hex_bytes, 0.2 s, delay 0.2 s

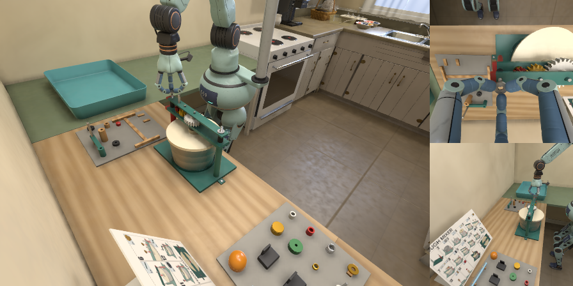R -138 406 774, 2 100 0, 22 -1 -98, 18, tips 0 -18 133, 14 8 132, -14 8 132. Base. Camera 661, 5 64 76, 100 -7 0

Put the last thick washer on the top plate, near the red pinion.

8007FE82A800800800FB0800800800800800800800800800800800800
